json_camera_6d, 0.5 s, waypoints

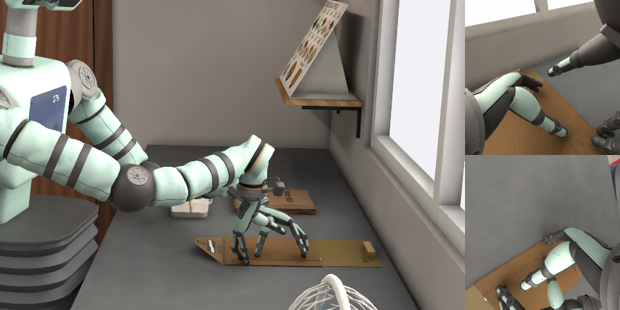R 67 193 1641, 55 71 44, -79 62 -1, 81, tips 13 -10 103, 18 89 104, 4 90 105. L 108 213 1677, 3 93 -36, -99 7 9, 81, tips 15 14 102, 18 -89 104, 2 -87 106. Base. Camera 606, 3 -97 -23
{"right": {"position": [0.067, 0.193, 1.641], "rotation": [0.276, 0.341, -0.899, -0.788, 0.616, -0.008], "gripper": 0.081, "thumb": [0.013, -0.010, 0.103], "index": [0.018, 0.089, 0.104], "middle": [0.004, 0.090, 0.105]}, "left": {"position": [0.108, 0.213, 1.677], "rotation": [-0.112, -0.351, -0.930, -0.993, 0.067, 0.095], "gripper": 0.081, "thumb": [0.015, 0.014, 0.102], "index": [0.018, -0.089, 0.104], "middle": [0.002, -0.087, 0.106]}, "base": [0.000, 0.000, 0.000]}

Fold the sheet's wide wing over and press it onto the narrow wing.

{"right": {"position": [0.057, 0.180, 1.630], "rotation": [0.244, 0.278, -0.929, -0.770, 0.638, -0.011], "gripper": 0.081, "thumb": [0.013, -0.010, 0.103], "index": [0.018, 0.089, 0.104], "middle": [0.003, 0.092, 0.104]}, "left": {"position": [0.192, 0.213, 1.679], "rotation": [-0.128, -0.369, -0.921, -0.987, 0.141, 0.081], "gripper": 0.075, "thumb": [0.011, 0.007, 0.104], "index": [0.018, -0.089, 0.104], "middle": [0.003, -0.089, 0.106]}, "base": [0.000, 0.000, 0.000]}
